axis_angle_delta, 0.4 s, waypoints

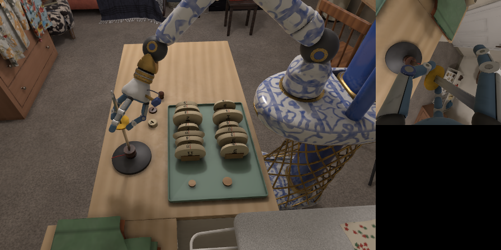R 690 149 217, 45 52 -72, 85 -1 52, 89, tips 0 -15 147, 71 41 147, -53 30 147. Base. Camera 524 681 803, -4 -66 -75, -100 7 0

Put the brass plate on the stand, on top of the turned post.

position: -0.1 -0.1 -9.9; rotation: -0.58 -0.50 -0.64 0.2; gripper: 7.4; thumb: 0.0 0.7 -0.3; index: 0.0 0.0 0.0; middle: 1.4 -1.0 0.0
base: 0.0 0.0 0.0
